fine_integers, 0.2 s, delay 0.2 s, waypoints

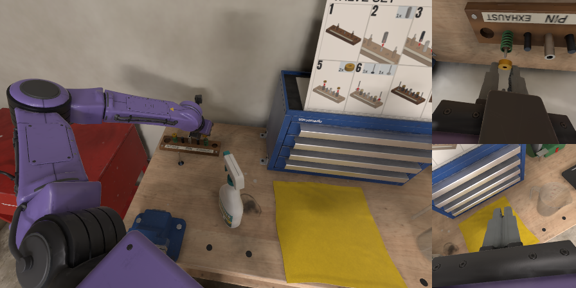R 462 -227 1272, 76 7 -64, 9 -100 -1, 4. L 566 413 976, 54 14 -83, -25 97 0, 20. Base. Head 35 48. Camera 115 45 1546, 55 38 -74, 57 -82 0
46180,-22719,127203,-28058,-1190,-13100,398,56578,41338,97553,-3183,25287,925,1967,0,0,0,6093,8384

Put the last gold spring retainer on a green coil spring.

46155,-22719,127221,-28054,-1191,-13105,393,56632,41274,97305,-3069,25291,895,1490,34,-5,13,6071,8379
